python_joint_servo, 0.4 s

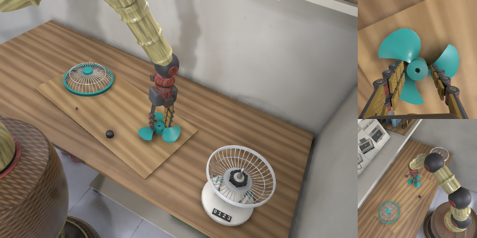R joints 39 25 36 88 0 31 94, 464 -357 53, -1 0 -100, -73 68 1, 51. Torso joints 265. Camera -257 -541 866, 68 11 -72, 28 -95 12
arm.servo_j([0.688, 0.444, 0.631, 1.529, -0.008, 0.543, 1.634])
arm.gripper.move(0.051)
torso.move(0.265)

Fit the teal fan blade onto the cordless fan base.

arm.servo_j([0.688, 0.449, 0.632, 1.526, -0.007, 0.540, 1.634])
arm.gripper.move(0.032)
